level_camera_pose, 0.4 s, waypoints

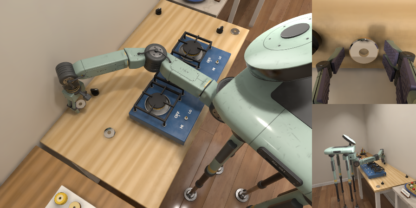R -368 961 561, -8 99 6, -49 1 -87, 68. Base. Camera 983, 0 87 50, 100 0 0
R408740390492599506451501413068 B500500500

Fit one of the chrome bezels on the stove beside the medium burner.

R408741390491599505451500413046
